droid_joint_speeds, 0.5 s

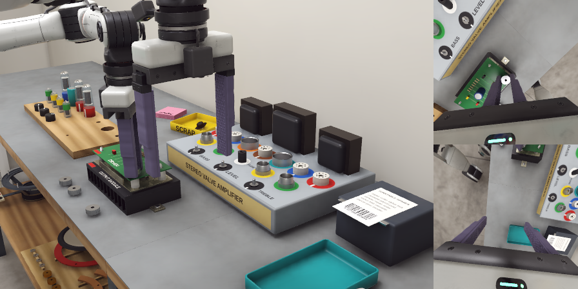R joints 125 29 -117 76 -59 90 -76, 528 -200 1017, 0 0 -100, 90 43 0, 108. L joints 96 19 -89 95 96 -93 -120, 440 35 905, 0 0 -100, -28 -96 0, 24. Torso joints 291. Camera 467 -850 1288, 14 92 -36, 99 -16 -3

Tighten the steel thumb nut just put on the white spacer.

[0.00, 0.00, 0.00, 0.00, 0.00, 0.00, 0.00, 0.16, -0.02, 0.00, 0.03, 0.00, -0.02, -0.02, -1.36, 0.73, -0.001]
